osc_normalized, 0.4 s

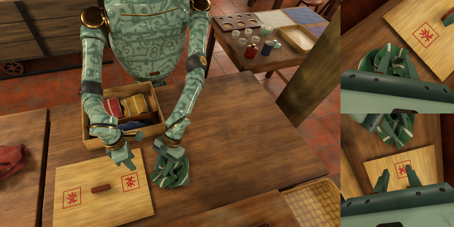R 657 -208 111, 20 24 -95, 98 -3 20, 42. L 696 -106 58, 42 -41 -81, -79 -60 -10, 34. Base. Camera 983 -174 813, -57 19 -80, 28 96 3

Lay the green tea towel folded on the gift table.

[0.000, 0.000, 0.000, 0.000, 0.000, 0.000, 0.24, 0.006, -0.004, -0.012, -0.034, -0.031, 0.012, 0.39, 0.000, 0.000, 0.000]
